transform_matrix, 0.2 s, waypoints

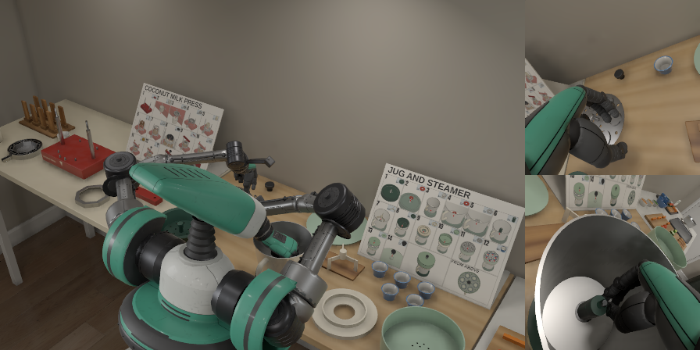R 409 -5 82, 0 -2 -100, 46 -89 1, 0, tips 15 44 121, 26 52 126, 7 49 122, -10 43 56, -22 42 51. L 585 263 146, -1 0 -100, -90 -43 1, 38, tips 15 -20 124, 24 -73 125, 6 -74 125, -10 -40 66, -21 -39 60. Base. Camera -666 -752 1234, 67 51 -54, 60 -80 -2
right matrix: 0.890 0.456 -0.002 0.409 0.456 -0.890 -0.016 -0.005 -0.009 0.013 -1.000 0.082; gripper: 0.000; thumb: 0.015 0.044 0.121; index: 0.026 0.052 0.126; middle: 0.007 0.049 0.122; ring: -0.010 0.043 0.056; little: -0.022 0.042 0.051
left matrix: 0.432 -0.902 -0.007 0.585 -0.902 -0.432 0.000 0.263 -0.003 0.006 -1.000 0.146; gripper: 0.038; thumb: 0.015 -0.020 0.124; index: 0.024 -0.073 0.125; middle: 0.006 -0.074 0.125; ring: -0.010 -0.040 0.066; little: -0.021 -0.039 0.060
base: 0.000 0.000 0.000

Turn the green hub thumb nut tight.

right matrix: 0.886 0.464 -0.003 0.410 0.464 -0.886 -0.010 0.000 -0.007 0.007 -1.000 0.082; thumb: 0.018 0.053 0.115; index: 0.022 0.044 0.122; middle: 0.005 0.047 0.120; ring: -0.010 0.042 0.058; little: -0.022 0.042 0.052
left matrix: 0.431 -0.902 -0.008 0.586 -0.902 -0.431 -0.001 0.265 -0.002 0.008 -1.000 0.145
base: 0.000 0.000 -0.001
